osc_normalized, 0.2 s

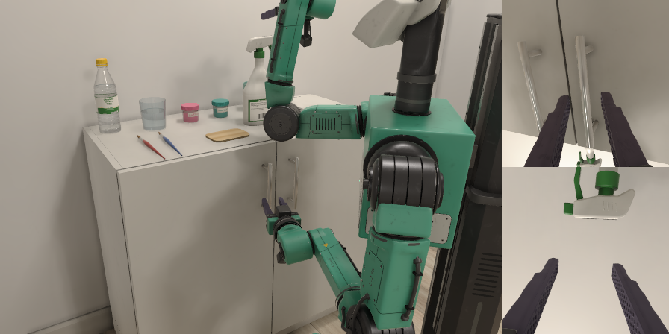R 392 -435 682, 59 -79 -17, 80 60 0, 60. L 347 -214 208, 41 -91 0, 91 41 0, 35. Camera 155 809 742, 22 -90 -38, -97 -24 0

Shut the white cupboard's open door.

[-0.001, 0.003, 0.001, 0.000, 0.000, 0.000, -0.51, -0.060, 0.126, 0.003, 0.000, 0.000, 0.000, 0.13]
